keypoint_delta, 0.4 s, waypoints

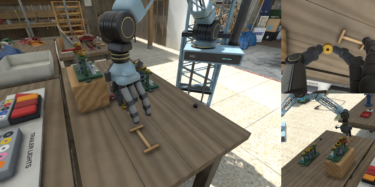R -69 327 461, 0 100 -1, 69 0 -72, 22, tips 0 -25 175, 30 97 175, 0 20 178, -30 99 175. Base. Camera 436, -1 52 85, 100 2 0

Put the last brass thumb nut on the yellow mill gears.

R518468594509500485497500516t500513496i500498501m500480492r500498501 B500500500
